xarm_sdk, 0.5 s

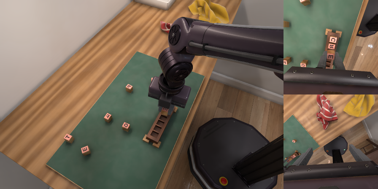R 438 71 342, 0 0 -100, 0 -100 0, 110. L 224 466 88, 0 0 -100, -81 -59 0, 21. Base. Camera 5 696 604, 49 -31 -82, -53 -85 0
right.set_servo_cartesian([437.5, 70.8, 341.7, 179.8, 0.1, 0.0])
right.set_gripper_position(850)
left.set_servo_cartesian([224.3, 465.5, 87.6, 179.9, -0.1, -54.1])
left.set_gripper_position(161)
base.move(0.0, 0.0, 0.0)

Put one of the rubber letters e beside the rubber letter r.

right.set_servo_cartesian([438.0, 70.1, 341.5, 179.8, 0.1, 0.0])
left.set_servo_cartesian([222.0, 470.1, 83.1, 180.0, 0.0, -59.7])
left.set_gripper_position(91)
base.move(0.0, -0.1, 0.0)
